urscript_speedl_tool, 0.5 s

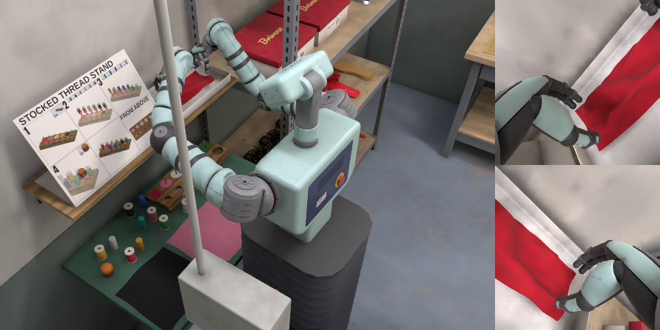R -197 1056 1568, 0 100 0, -78 0 63, 49, tips 13 8 105, 18 70 105, 3 70 105. L -300 1057 1418, 0 100 0, 76 0 -65, 50, tips 13 -8 105, 18 -71 106, 3 -70 106. Base. Camera 1544, -2 71 71, 100 2 0

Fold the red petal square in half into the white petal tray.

speedl(in_tool([-0.004, -0.023, 0.031, 0.00, 0.00, 0.00]), a=5) # right
rq_move(99) # right
set_thumb([0.000, 0.000, 0.000]) # right
set_index([0.000, 0.000, 0.000]) # right
set_middle([0.000, 0.000, 0.000]) # right
speedl(in_tool([0.010, 0.006, 0.030, 0.00, 0.00, 0.00]), a=5) # left
rq_move(98) # left
set_thumb([0.000, 0.000, 0.000]) # left
set_index([0.000, 0.000, 0.000]) # left
set_middle([0.000, 0.000, 0.000]) # left
set_base([0.000, 0.000, 0.000])
